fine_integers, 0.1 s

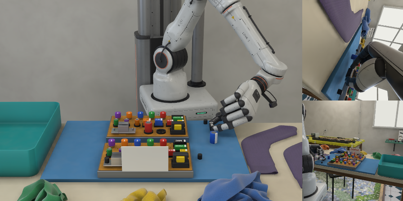R 526 53 39, -18 -85 -50, 98 -21 0, 17, tips 22 40 176, 21 92 178, 9 64 89, -15 61 79, -31 60 72. Base. Camera 1850 -422 684, -91 17 -37, 19 98 -1
52602,5271,3873,17772,14377,-10263,1698,2156,3976,17640,2129,9226,17763,935,6383,8896,-1467,6120,7944,-3129,5983,7201,0,0,0

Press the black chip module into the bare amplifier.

52601,5077,3796,17780,14386,-10272,185,2161,4969,17440,2228,8445,17603,931,6360,8896,-1501,6166,7913,-3062,5977,7197,-3,17,-2
